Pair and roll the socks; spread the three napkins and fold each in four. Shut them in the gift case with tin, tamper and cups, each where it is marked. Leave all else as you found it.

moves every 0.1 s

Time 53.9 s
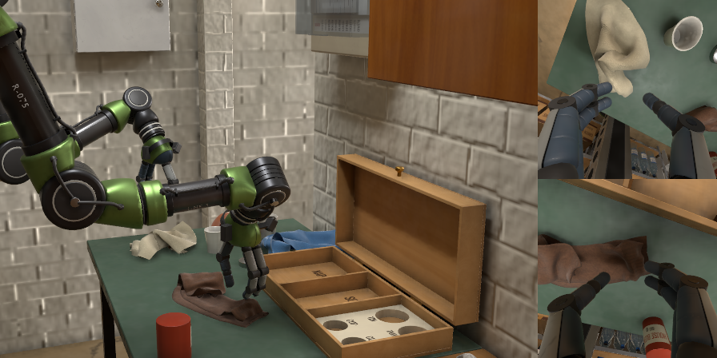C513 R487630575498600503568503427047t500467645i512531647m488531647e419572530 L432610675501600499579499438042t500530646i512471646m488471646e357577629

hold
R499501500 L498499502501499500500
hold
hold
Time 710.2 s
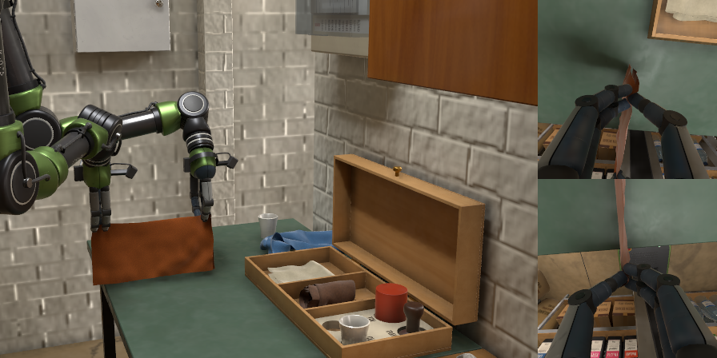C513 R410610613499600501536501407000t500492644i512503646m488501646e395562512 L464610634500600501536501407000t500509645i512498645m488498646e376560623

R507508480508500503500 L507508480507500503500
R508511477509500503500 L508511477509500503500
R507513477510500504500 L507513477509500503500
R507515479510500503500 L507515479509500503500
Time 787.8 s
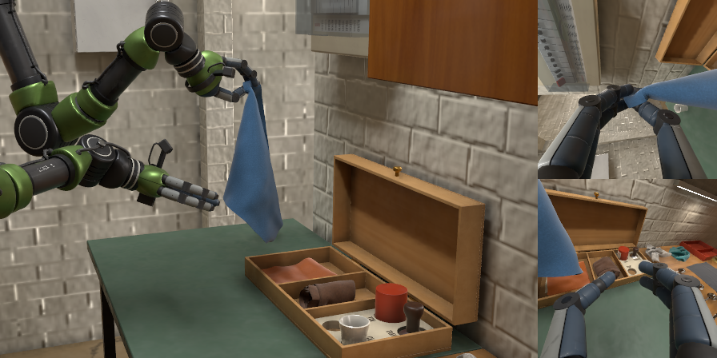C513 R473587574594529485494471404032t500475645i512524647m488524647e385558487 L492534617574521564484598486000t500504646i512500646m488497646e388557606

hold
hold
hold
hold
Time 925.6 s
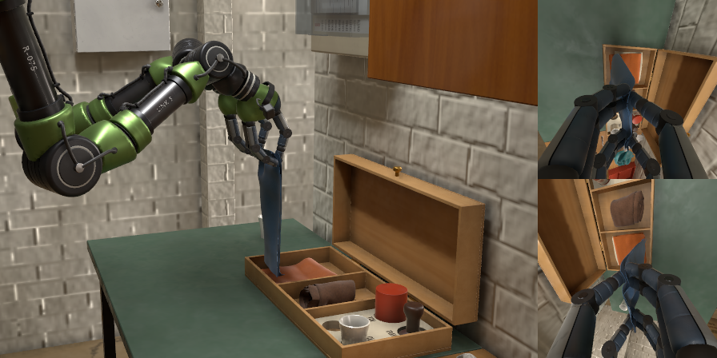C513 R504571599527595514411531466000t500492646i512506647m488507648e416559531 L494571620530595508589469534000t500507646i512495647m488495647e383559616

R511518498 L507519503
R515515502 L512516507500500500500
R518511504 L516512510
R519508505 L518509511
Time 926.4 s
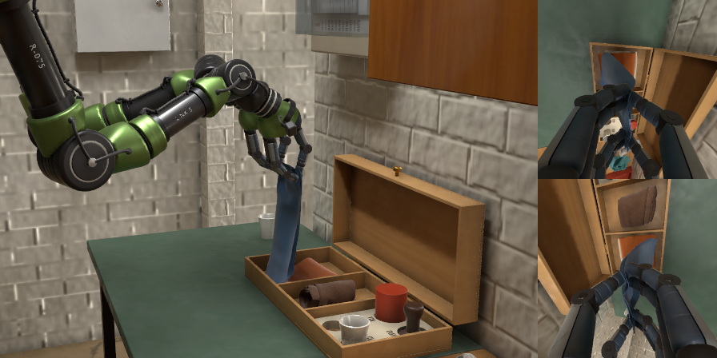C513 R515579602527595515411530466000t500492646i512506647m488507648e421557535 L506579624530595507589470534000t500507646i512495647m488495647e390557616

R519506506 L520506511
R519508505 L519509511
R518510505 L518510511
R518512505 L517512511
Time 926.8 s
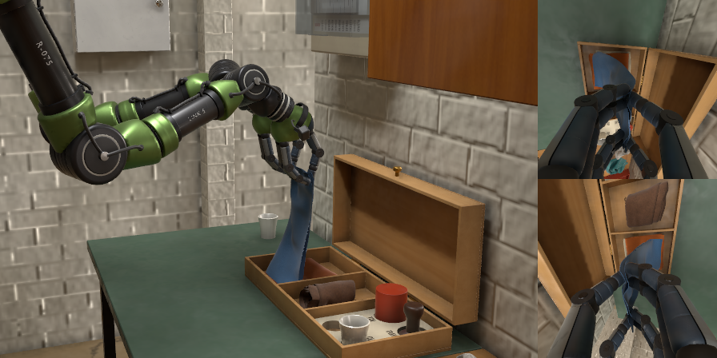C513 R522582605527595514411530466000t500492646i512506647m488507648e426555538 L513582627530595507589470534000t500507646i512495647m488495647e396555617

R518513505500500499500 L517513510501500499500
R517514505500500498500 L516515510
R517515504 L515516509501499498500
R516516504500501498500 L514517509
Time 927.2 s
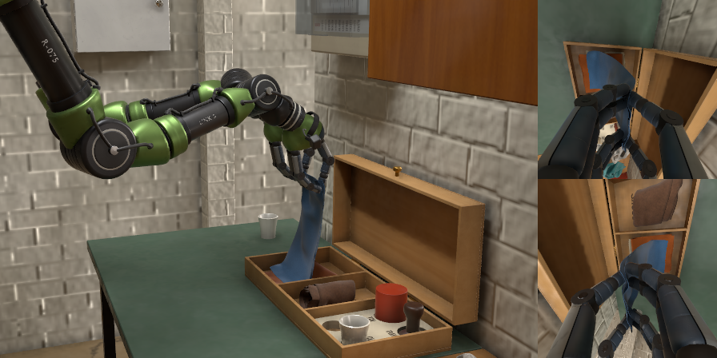C513 R527587608528595515412531465000t500492646i512506647m488507648e429553540 L519587630531595508589469534000t500507646i512495647m488495647e400553618

R516517504 L514517509
R516516504501500498500 L514516509501500498500
R516516504 L514517509
R516517504 L514517509
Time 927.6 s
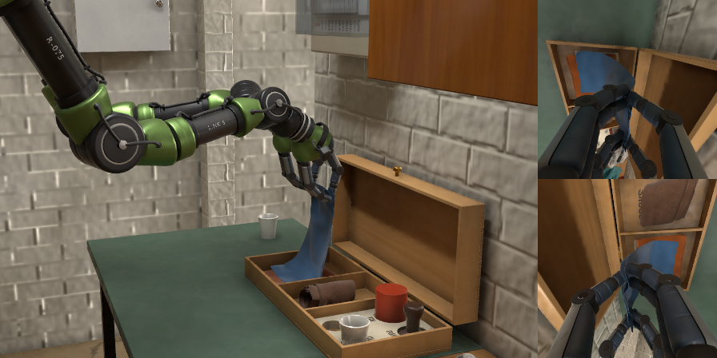C513 R533593610529594515412533466000t500492646i512506647m488507648e433551542 L524593632532594508588467534000t500507646i512495647m488495647e404551619

R516516504 L514516509501500499500
R516517504500501499500 L514517509
R516516504 L514517509
R516517503 L514517509
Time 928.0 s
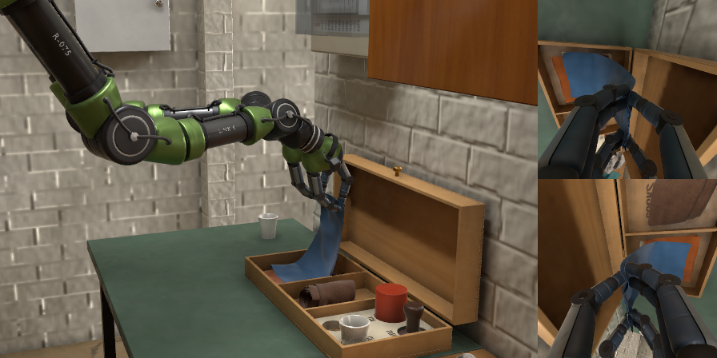C513 R538599612530594515412533466000t500492646i512506647m488507648e437548545 L529599634533594508588466533000t500507646i512495647m488495647e409548620

R516516503500500499500 L514516508
R515516503 L514516508
R513513502 L512514507
R510510501 L508511506
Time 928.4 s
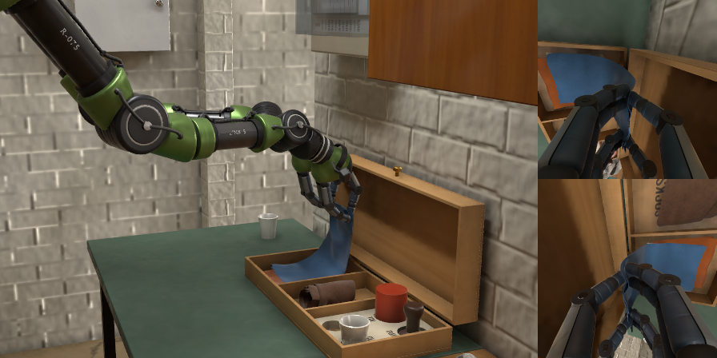C513 R543604614530594516412534466000t500492646i512506647m488507648e442544548 L535604636533594509588466533000t500507646i512495647m488495647e415543621

R506506499 L504506504
hold
hold
hold
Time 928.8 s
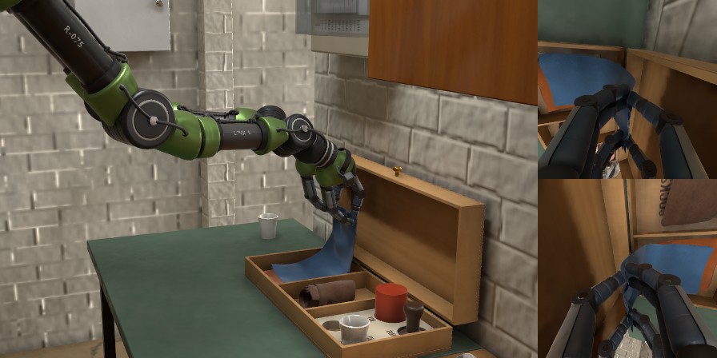C513 R545606615530594516412534466000t500492646i512506647m488507648e444542549 L536606637533594509588466533000t500507646i512495647m488495647e417542621

hold
hold
R498503498 L496503502
R496507498 L494507501
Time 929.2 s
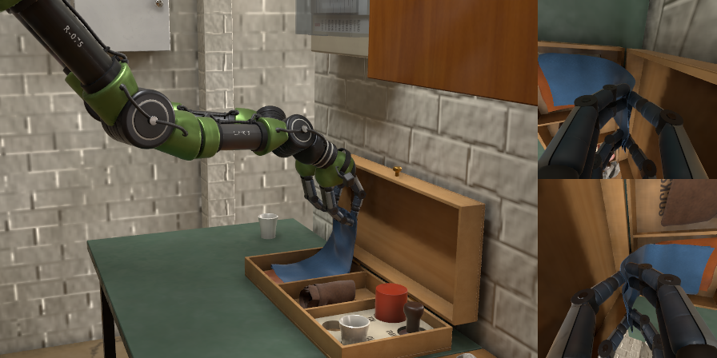C513 R545606615530594516412534466000t500492646i512506647m488507648e444542549 L536606637533594509588466533000t500507646i512495647m488495647e417542621

R492512497 L490513500
R489515496 L488516498
R486517496 L486518497
R485518496 L485518496
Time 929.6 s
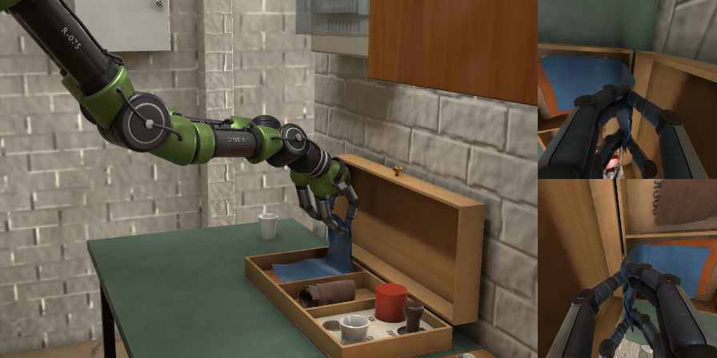C513 R541612614530594516412534466000t500492646i512506647m488507648e442544548 L533612636533594509588466534000t500507646i512495647m488495647e415543620

R484518495 L484518496
R483518495 L482517496
R482516495500500501500 L482516496
R482516495 L481516496500500501500
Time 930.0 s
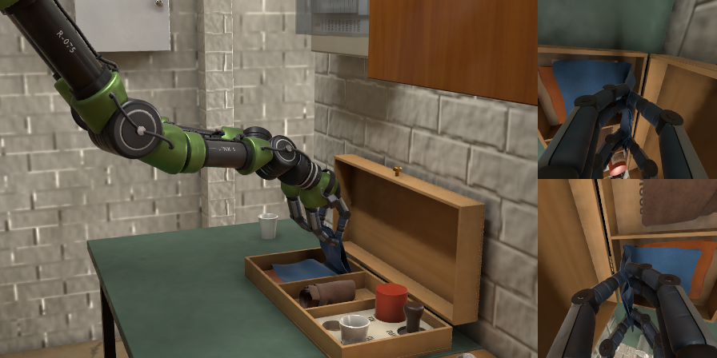C513 R536618613530594516412533466000t500492646i512506647m488507648e439546547 L527618635533594509588466534000t500507646i512495647m488495647e411547620

R482515494 L482515496
R482515494499500501500 L481515495
R481515493 L481515495499500501500
R481515493499500502500 L481515495499500502500
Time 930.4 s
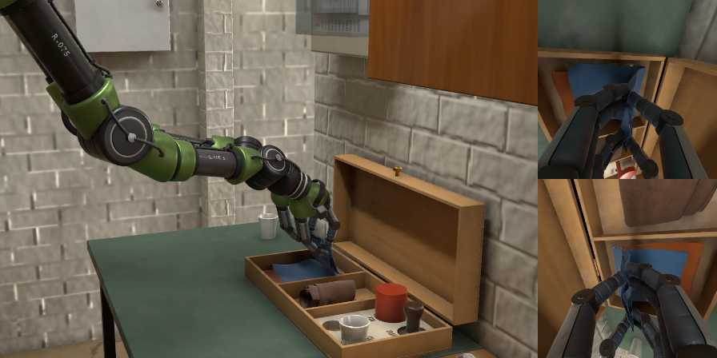C513 R530623611529595515412532466000t500492646i512506647m488507648e435549545 L522623633532594508588467534000t500507646i512495647m488495647e406549619

R481515493499500502500 L481514495499500503500
R481514493499500503500 L481514495499500503500
R481513493499500503500 L480514495499500503500
R481513493499500503500 L481514494499499503500
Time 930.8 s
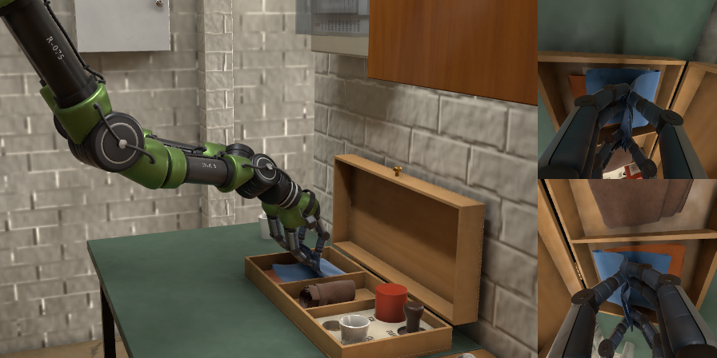C513 R524628609526596514411529466000t500492646i512506647m488507648e432551543 L516628631529596507589471534000t500507646i512495647m488495647e402552619

R481513493498500503500 L480513494499499503500
R481513493498500503500 L480513494499500504500
R483511494499500503500 L483510495
R487508495499500503500 L486508496499500503500
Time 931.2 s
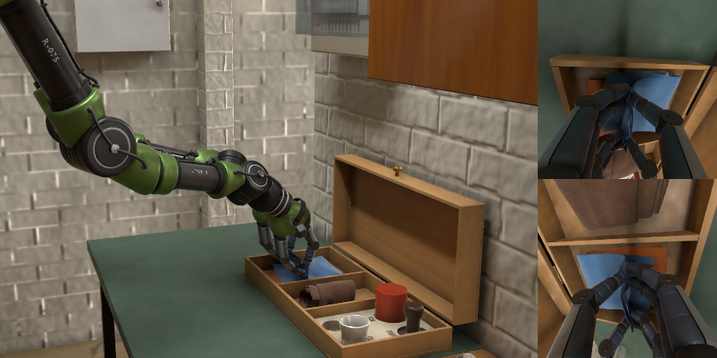C513 R518632607522597513410525465000t500492646i512506647m488507648e428553541 L510632629525597506590475535000t500507646i512495647m488495647e398553618

R492505496 L491505498
hold
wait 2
R499499499
hold
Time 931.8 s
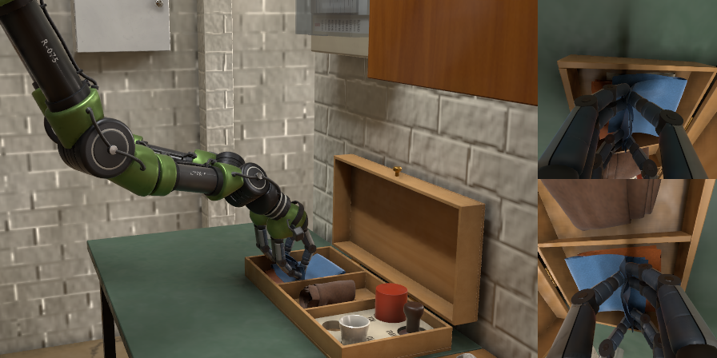C513 R517633607521597512409524465000t500492646i512506647m488507648e428553541 L508634629524597505591476535000t500507646i512495647m488495647e397554618

hold
R498499499
R498499498t500521488i500484492m500483491 L498499500500500501500t500480489i500515492m500515492
R497499498499500501500t500506495i500497497m500496496 L497499499t500495496i500502497m500502497
R496499498499500502500t500494498i500508499m500507498 L496498499499500502500t500508499i500492499m500491499
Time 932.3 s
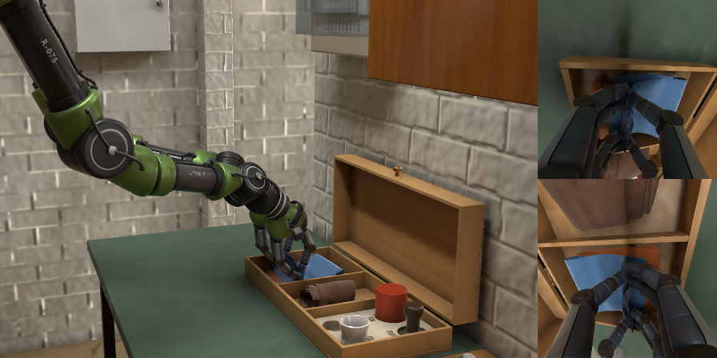C513 R516633607520597512409523465000t500491645i512506647m488507647e428553540 L508633629523597505591477535000t500507645i512493647m488494647e397554618

R495498498499500504500t500491500i500510500m500509499 L495498499499500503500t500511500i500490500m500489500
R494497498499500504500t500490500i500511500m500510500 L494497498499500504500t500512501i500489500m500489500
R494494498499500503500t500494501i500506501m500506501 L494494497499500503500t500506501i500494501m500494501
R494491497499500502500t500498500i500502500m500502500 L494491497499500503500t500501500i500498500m500498500
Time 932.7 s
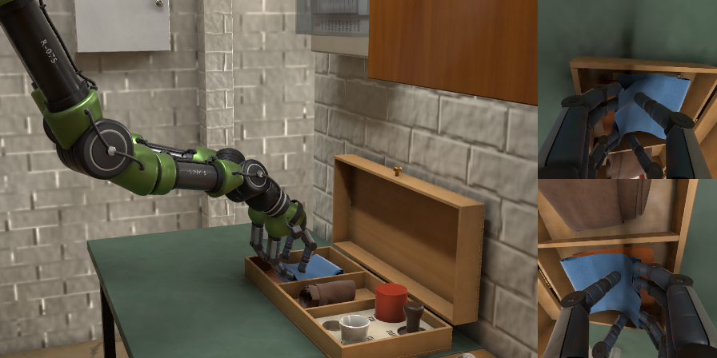C513 R515633606516598510408519465017t500482645i512516647m488516647e427554540 L506632628519598504592481535017t500518645i512484647m488484647e397554618

R495486498499500502500 L494486498
R495481498 L495481498
R496478498 L496478499
R496477498 L497476499
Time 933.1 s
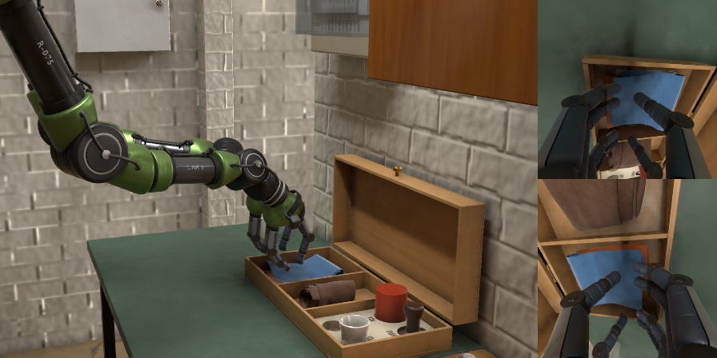C513 R513627605515598510408518464017t500482645i512516647m488516646e425555538 L505626628518598503592482535017t500517645i512484647m488484647e394555618

R498476497 L496476500
R498476497500500499500 L496476501500500499500
R498476497501500498500 L496476501501500498500
R498477497501500498500 L497477501
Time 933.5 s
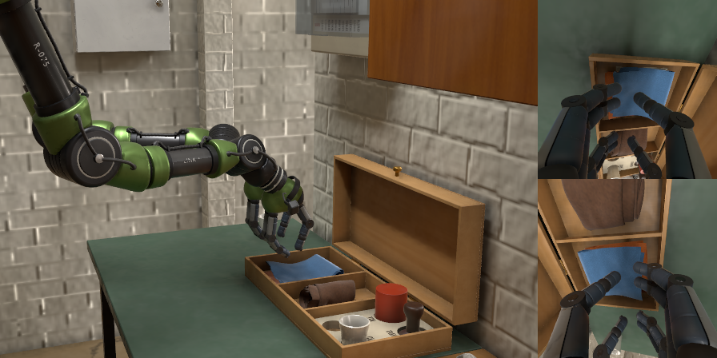C513 R513619605516598510408519464017t500482645i512516647m488516646e423556536 L504619628519598504591481535017t500517645i512484647m488484647e391556618

R498480497501500498500 L497480501501500498500
R499484497 L498484501
R499490498
L499495500
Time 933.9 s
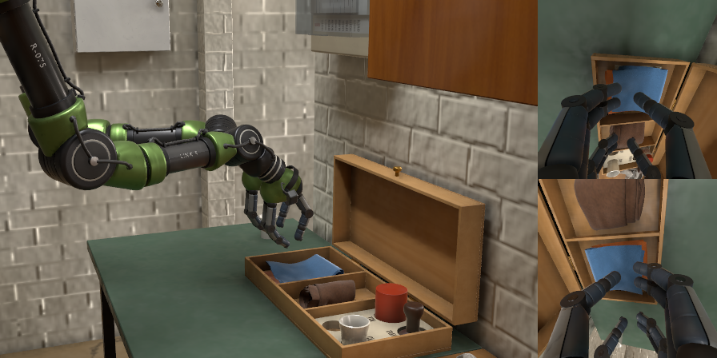C513 R513614604518598511409520465017t500482645i512516647m488516646e421557535 L503614628521598504591479535017t500517645i512484647m488484647e389557618

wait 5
L498499500
R498499500
L498499499
L498499499
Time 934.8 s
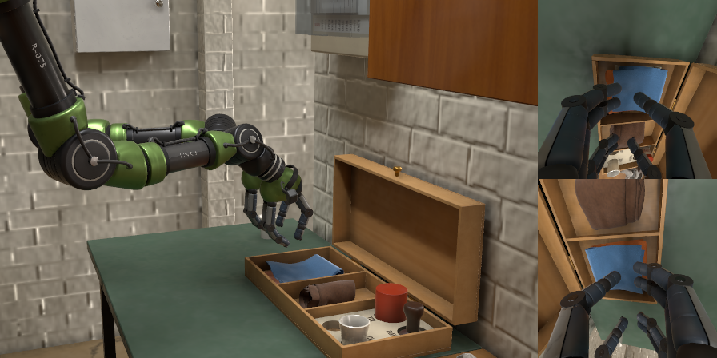C513 R513614604518598511409520465017t500482645i512516647m488516646e421557535 L503614628521598504591479535017t500517645i512484647m488484647e389557618

hold
hold
hold
R499496498501503498500t500491500i500509500m500509500 L499497501t500509500i500492500m500491500
R498492496501505497500i500510500m500510500 L498494503500499499500t500517500i500483500m500483500
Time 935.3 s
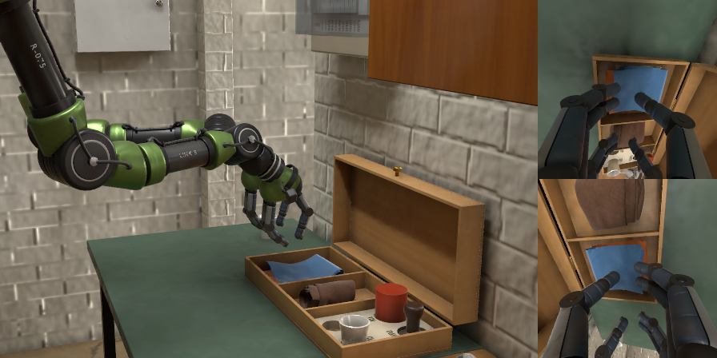C513 R513613604519598511408521466024t500478645i512520647m488520646e421557535 L503613628521598504591479535024t500521645i512480647m488480647e389557618

R497487494502509495500t500492500 L497490505500498499500t500524500i500476500m500476500
R497483492503512494500 L496487507500497498500t500523500i500477500m500477500
R497480489505516493500 L495484509500496498500i500484500
R497478487507518493500 L495483510500496498500
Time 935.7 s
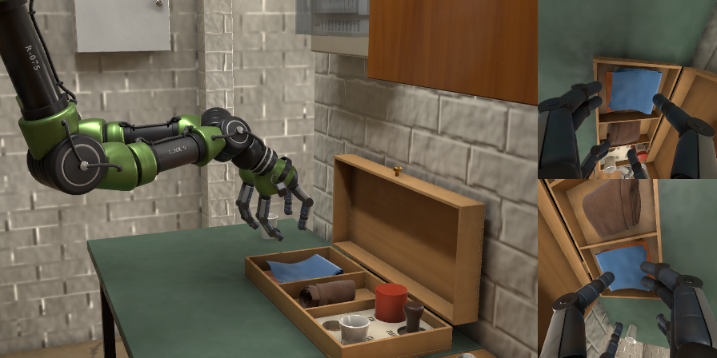C513 R512607601527596512406529481036t500473645i512526647m488526646e417558533 L502609631523597505589477539072t500546646i512456647m488456647e387558618

R498479485508520493500 L495482511499495498500
R498481484509521494500 L495483512499495498500
R499484483510521494500 L495485513499495498500
R499486483511521495500 L495486512499496498500
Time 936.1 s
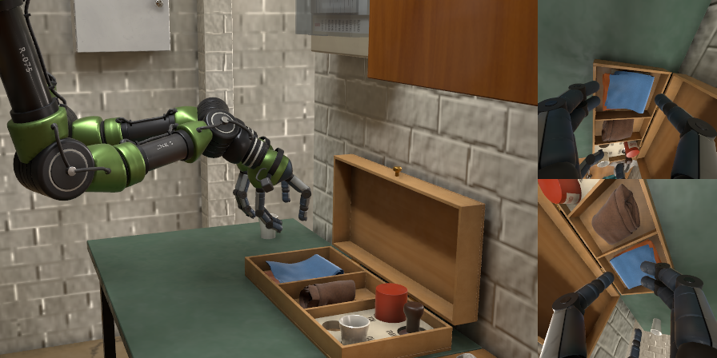C513 R512601596537592515407536507036t500473645i512526647m488526646e413560529 L501604635525597505587476544076t500547645i512454647m488454647e385558619

R499488482512521495500 L495487512499496499500
R500489481512520496500 L495488512499496499500
R500490480512520496500 L495489512499496499500
R501491480512520497500 L495489512499496499500
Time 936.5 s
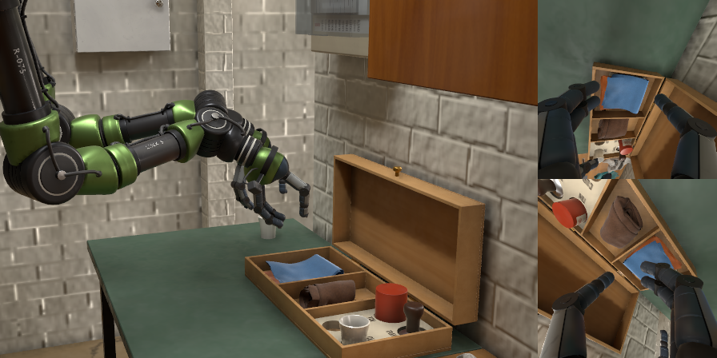C513 R512598589545588518414537534036t500473645i512526647m488526646e410561526 L499600639526597505584475548076t500547645i512454647m488454647e384559620

R501492480513520497500 L496490512499496500500
R501491481513520498500 L496490513498496500500
R501492480513520498500 L496491514498496500500
R501492480514520498500 L496491515498496499500
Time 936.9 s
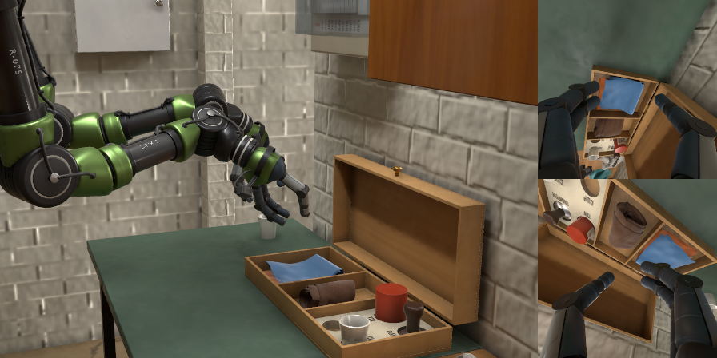C513 R513595583552583520426532559036t500473645i512526647m488526646e408561524 L498597644526597504582476553076t500547645i512454647m488454647e384559621

R502493480514519499500 L496491516498496499500
R502493481515519499500 L495491516498496499500
R502493481515519500500 L496491517498496500500
R502493481515519500500 L496491517497495500500
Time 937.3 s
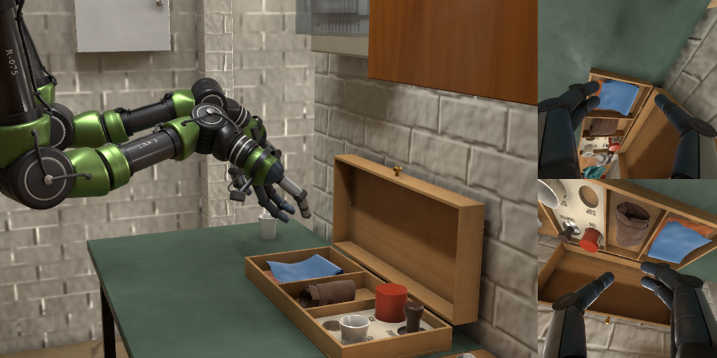C513 R514593577557579522441520578036t500473645i512526647m488526646e407562522 L497594650526596503579477557076t500547645i512454647m488454647e384559622

R502492481515518500500 L496491518497495499500
R502492482515518500500 L496492518497495499500
R502492482516518500500 L496492519497496499500
R503492482516518500500 L496492519497496500500
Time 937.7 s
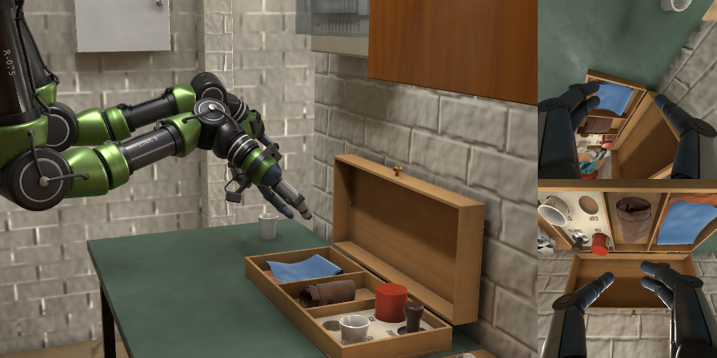C513 R515590570562575524460504591036t500473645i512526647m488526646e406562521 L496591656527596500575479562076t500547645i512454647m488454647e385558624

R503493483516517500500 L496492519497496500500
R503493483516517500500 L496493518497495500500
R503493483517517500500 L497493518497495499500
R503493483517517501500 L497493518497495499500
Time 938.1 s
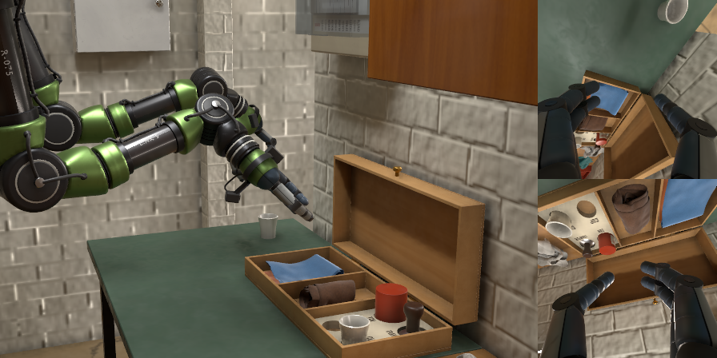C513 R517588565567570525479486597036t500473645i512526647m488526646e406562520 L495589662527596498572481567076t500547645i512454647m488454647e386558626

R503493483517517501500 L497493519497496500500
R503493483517517501500 L497493518497496500500
R503494483517517501500 L497493518498496500500
R503494483518516501500 L497493517498496500500
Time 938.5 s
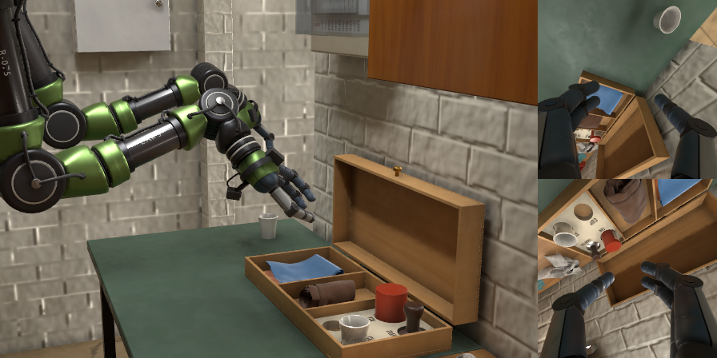C513 R518586559571566525498466594036t500473645i512526647m488526646e405562519 L495587668528596496569483571076t500547645i512454647m488454647e388557628

R503494483518516501500 L497493517498496500500
R503494483517515501500 L498494516497496500500
R502495488512511500500 L498496511
hold
